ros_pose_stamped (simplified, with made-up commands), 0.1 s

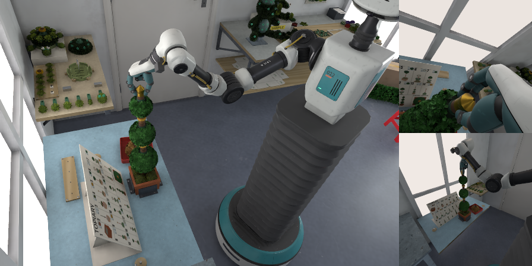R 589 -441 563, 0 1 -100, 63 -78 0, 17, tips 14 32 124, 24 63 125, 6 63 124, -9 40 59, -21 41 53. Base. Camera 1036 241 1197, -53 -46 -71, -73 68 11
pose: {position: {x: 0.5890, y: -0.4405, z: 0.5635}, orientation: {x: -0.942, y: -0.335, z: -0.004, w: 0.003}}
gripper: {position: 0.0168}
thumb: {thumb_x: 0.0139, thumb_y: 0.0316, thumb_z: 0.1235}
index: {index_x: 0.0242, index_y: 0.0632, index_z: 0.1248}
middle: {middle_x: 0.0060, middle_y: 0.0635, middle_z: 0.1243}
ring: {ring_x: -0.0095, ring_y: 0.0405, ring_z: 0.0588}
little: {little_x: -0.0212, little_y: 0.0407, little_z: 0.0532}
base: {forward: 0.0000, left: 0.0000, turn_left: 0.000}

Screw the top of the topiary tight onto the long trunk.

pose: {position: {x: 0.5899, y: -0.4408, z: 0.5644}, orientation: {x: -0.996, y: -0.093, z: 0.001, w: 0.000}}
gripper: {position: 0.0018}
thumb: {thumb_x: 0.0189, thumb_y: 0.0545, thumb_z: 0.1145}
index: {index_x: 0.0217, index_y: 0.0504, index_z: 0.1206}
middle: {middle_x: 0.0054, middle_y: 0.0530, middle_z: 0.1199}
ring: {ring_x: -0.0095, ring_y: 0.0410, ring_z: 0.0576}
little: {little_x: -0.0211, little_y: 0.0407, little_z: 0.0517}
base: {forward: 0.0001, left: -0.0001, turn_left: 0.000}
